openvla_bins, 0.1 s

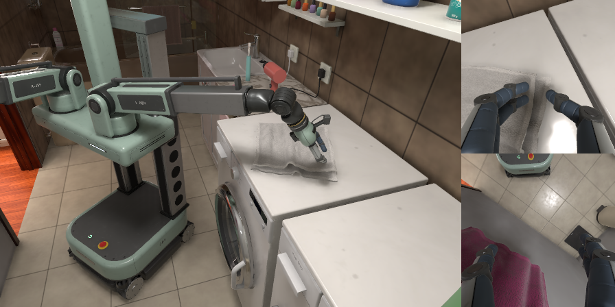R -842 133 798, -1 82 57, 84 32 -44, 126, tips 0 -75 146, 12 74 147, -12 74 147. L 289 5 973, 59 60 54, -1 67 -74, 26, tips 0 21 144, 12 -22 145, -12 -22 145. Camera 1497, 1 -82 -57

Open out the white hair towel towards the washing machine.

128 128 128 128 128 128 255 128 128 128 128 128 128 128 128 128 135 136 131 132 128 120 48 128 137 131 128 123 130 128 123 130
